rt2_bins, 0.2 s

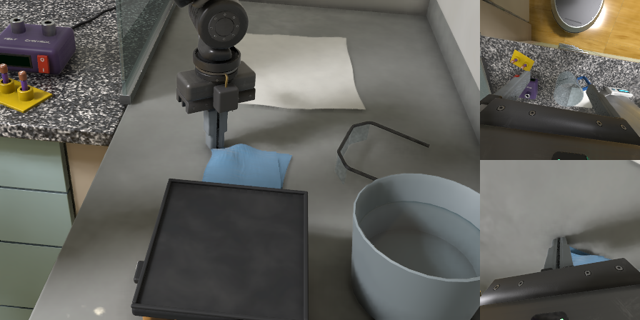R 445 -625 14, 0 -1 -100, 58 -82 0, 3. L 448 -84 272, 0 0 -100, 0 100 0, 110. Camera -335 -761 557, 80 10 -59, 16 -99 5

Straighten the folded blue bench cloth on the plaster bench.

0 128 128 128 128 128 128 241 128 128 128 128 128 128 0
